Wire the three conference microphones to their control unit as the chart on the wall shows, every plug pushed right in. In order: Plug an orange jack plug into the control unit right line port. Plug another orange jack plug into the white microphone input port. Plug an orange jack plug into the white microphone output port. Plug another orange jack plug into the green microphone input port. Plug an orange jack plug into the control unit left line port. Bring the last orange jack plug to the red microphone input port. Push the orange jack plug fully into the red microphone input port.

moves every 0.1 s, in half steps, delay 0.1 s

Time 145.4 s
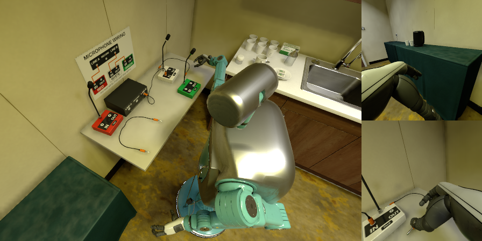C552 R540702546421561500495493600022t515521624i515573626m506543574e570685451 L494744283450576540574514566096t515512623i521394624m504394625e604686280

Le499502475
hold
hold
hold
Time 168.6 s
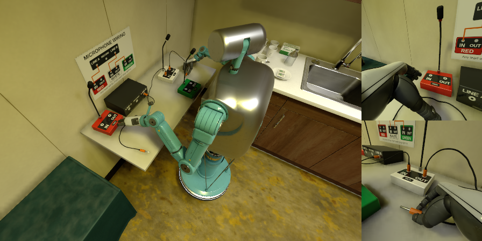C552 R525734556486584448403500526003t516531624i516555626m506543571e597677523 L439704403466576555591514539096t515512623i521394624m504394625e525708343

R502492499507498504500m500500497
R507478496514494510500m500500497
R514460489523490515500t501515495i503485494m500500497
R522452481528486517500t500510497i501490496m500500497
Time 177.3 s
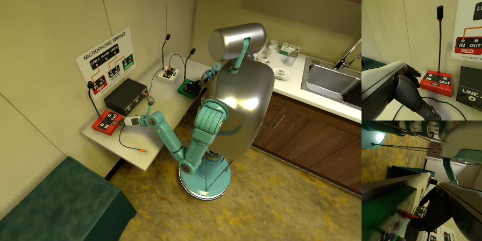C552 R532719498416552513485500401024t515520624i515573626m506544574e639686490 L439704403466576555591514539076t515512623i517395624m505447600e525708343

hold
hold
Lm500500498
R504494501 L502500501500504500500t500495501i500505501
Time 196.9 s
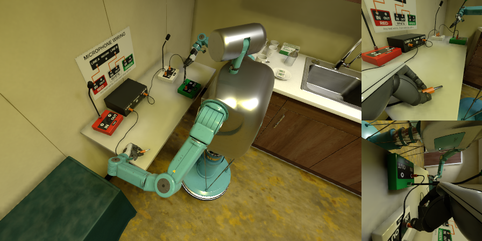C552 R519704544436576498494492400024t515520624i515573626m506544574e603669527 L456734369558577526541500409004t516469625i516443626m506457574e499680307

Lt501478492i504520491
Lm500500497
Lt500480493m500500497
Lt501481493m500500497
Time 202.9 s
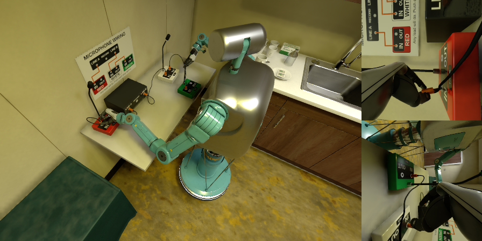C552 R519704544436577498494492400024t515520624i515573626m506544574e603669527 L393715408422557475554541426003t514467624i516443626m507455563e496698352

L492502514t504490498
L492504512t505489497i502511496
Lt506487496i502513495
Lt507484495i502515494
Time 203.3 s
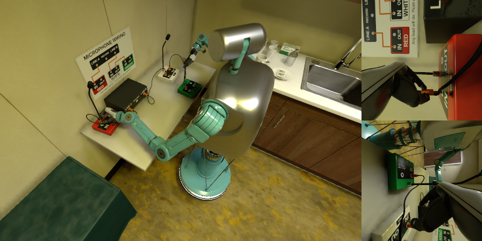C552 R519704544436577498494492400024t515520624i515573626m506544574e603669527 L392716410422557475554541426003t512468624i516443626m507455563e495697354

Lt508482495i503516494
Lt508480494i503518493
Lt509478492i504520491
hold
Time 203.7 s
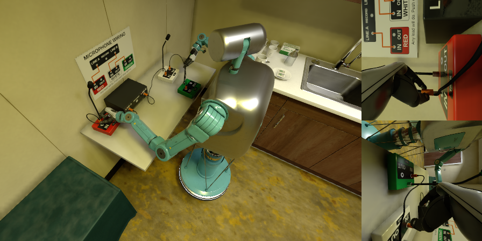C552 R519704544436576498494492400024t515520624i515573626m506544574e603669527 L392716410422557475554541426003t512467624i516443626m507455563e495697354

hold
L498502501t510475490i504523489
L498506501t511470487i506527486
L499512502t511470487i505529485
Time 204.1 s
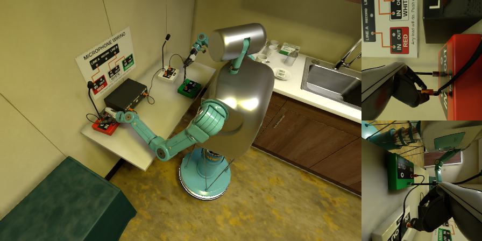C552 R519704544436576498494492400024t515520624i515573626m506544574e603669527 L392716410422557475554541426002t512466624i517444626m507455563e495697355

L500518500t511470487
L500524500t512470487
L498526499
L500528500
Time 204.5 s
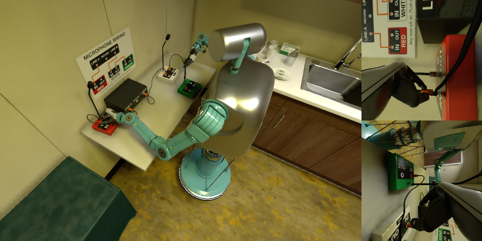C552 R520704544436576498494492400024t515520624i515573626m506544574e603669527 L392719411421556475553541426002t511466623i517444626m507455563e496698356

L498532499
L498536499t514470487
L498532499
L499530498t508471488i506530484
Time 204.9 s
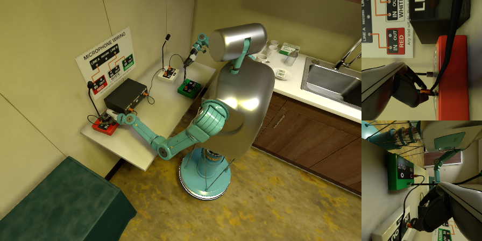C552 R520704544435576498494492400024t515520624i515573626m506544574e603669527 L392721411421556475553542426001t510465623i516443626m507455563e497699357

L497530497
hold
hold
hold
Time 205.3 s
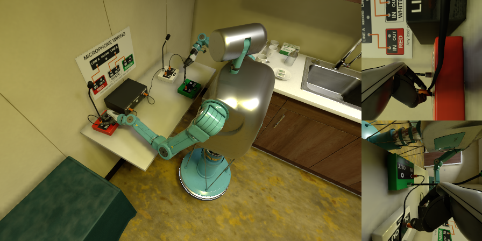C552 R520704544435576498494492400024t515520624i515573626m506544574e603669527 L392722411421556475553542426000t506464622i516444625m507455563e497699358

L495526496
L495528496
L495530496
L495532494
hold
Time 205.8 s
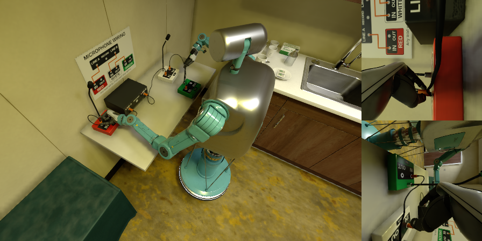C552 R520704544435576498494492400024t515520624i515573626m506544574e603669527 L392723411421556475553543426000t504463622i516444625m507455563e498699358

hold
hold
L495522496
L495514496
L495508494
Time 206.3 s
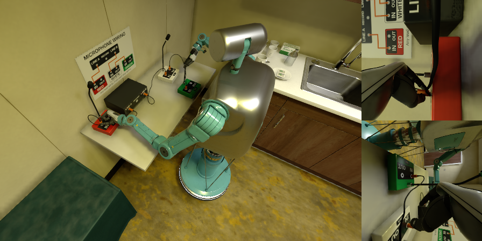C552 R520704544435576498494492400024t515520624i515573626m506544574e603669527 L393723411421556475553543426000t503463622i516444625m507455563e498699358

L495502494
L495498496
L495494496t513474489
L495492496
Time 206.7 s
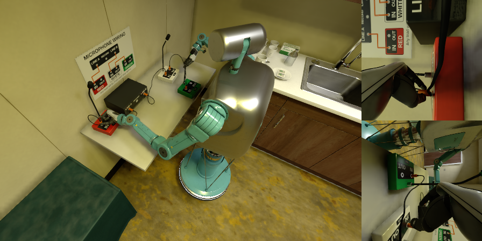C552 R519704544436576498494492400024t515520624i515573626m506544574e603669527 L392722411422557475553541426000t504464622i516445625m507455563e497699357

L495492496
Li505527486
L497494495
hold
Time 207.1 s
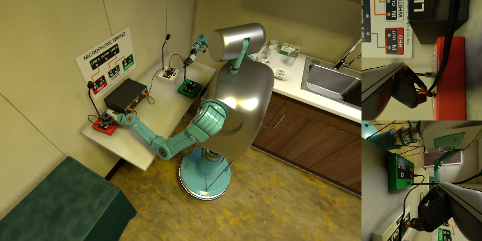C552 R519704544436576498494492400024t515520624i515573626m506544574e603669527 L392722411422557475554541426000t505465622i517446625m507455563e497699357

hold
L497498497t509478492i503520490
Lt503492498i501507497
L497498497t500501500i500499500
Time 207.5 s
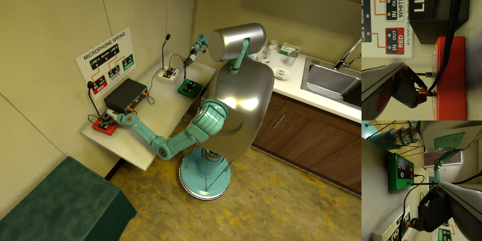C552 R519704544436576498494492400024t515520624i515573626m506544574e603669527 L392722411422557475554541426000t505466622i517446625m507455563e497699357

L497498497498500499500i500499500
L497498497494504498500t501501500i500498500
L499496498490510497500t501502500i500498500
L501494498483516493500t502505500i499493500m500500502
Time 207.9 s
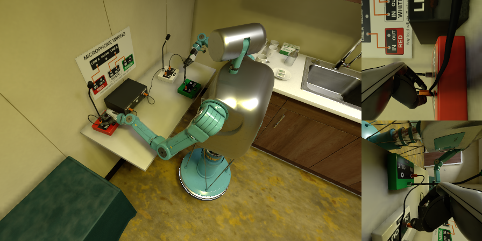C552 R519704544436576498494492400024t515520624i515573626m506544574e603669527 L392721411422557475552539424004t505468623i517443625m507455563e495698355

L502494499479522488500t506511501i498485500
L509494498475526486500t507511501i498485500m500501507
L515498498475528486500t506507501m500500506
L523502498475526486500t504502501i499497500m500500506
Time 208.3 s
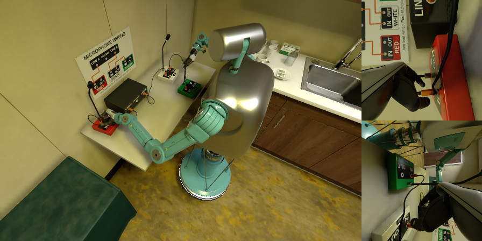C552 R519704544436576498494492400024t515520624i515573626m506544574e603669527 L393720411423560479541522412021t511479624i516429625m507456568e487691344

L529504500477526487500m500500505
L527508502479524488500t502500500
L522514502482520489500t501500500
L514516502490512493500
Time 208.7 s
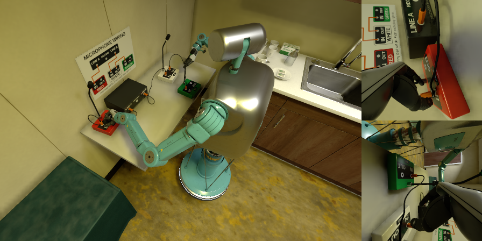C552 R519704544436576498494492400024t515520624i515573626m506544574e603669527 L399721411424563482526504404023t515479624i515427625m507456573e482684338

L506512502
L499508502
L499504502
hold
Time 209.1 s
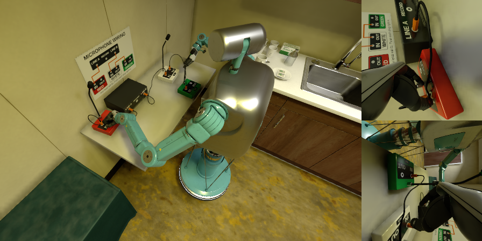C552 R519704544436577498494492400024t515520624i515573626m506544574e603669527 L400724412425564483523500403023t515480624i515427625m507456574e482684338

hold
L507500498t500495500i500505500
L511500497
L513500498t500495500i500505500
L511502497t500496500i500505500
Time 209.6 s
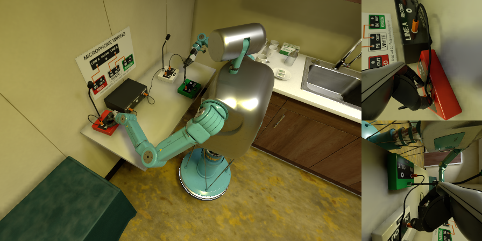C552 R519704544436577498494492400024t515520624i515573626m506544574e603669527 L402724411425564483523501403017t515476624i515431625m507456574e482684337

L509502498t500496500i500505500
Lt500496500i500505500
Lt500496500i500505500
Lt500496500i501505500
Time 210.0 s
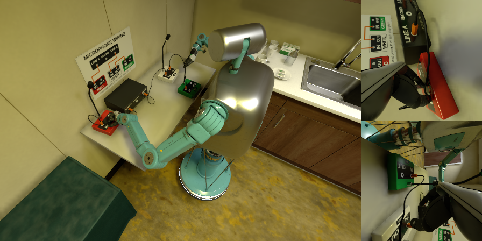C552 R519704544436577498494492400024t515520624i515573626m506544574e603669527 L403724411425564483523501403010t515471624i515437625m507456574e483685336

Lt500496500i501505500
Lt500496500i501505500
Lt500495500i500505500
Lt500495500i500506500
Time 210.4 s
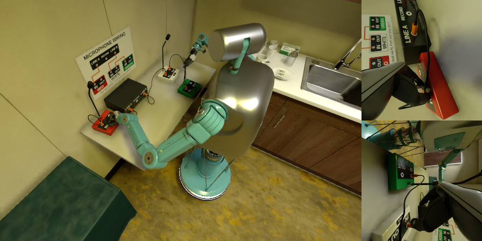C552 R519704544436577498494492400024t515520624i515573626m506544574e603669527 L403724411425564483523501403002t515466624i516442626m507456574e483685336

Lt500495500i501506500
Lt500495500i501506499
L500500494t500494500i501507498
L500500487498500499500t500493499
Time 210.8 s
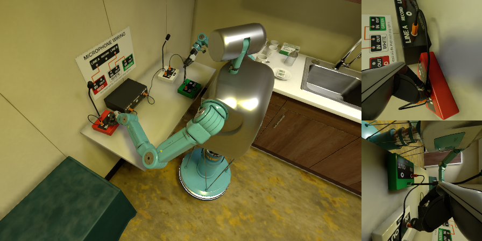C552 R519704544436576498494492400024t515520624i515573626m506544574e603669527 L403724411425564483523501403000t515463625i517447626m507456574e483685336

L499500481t500494498
L498500479t501490496i502512496m500500498
L498498479t501485495i503517494m500500497
L499498481t501484494i503517493m500500497
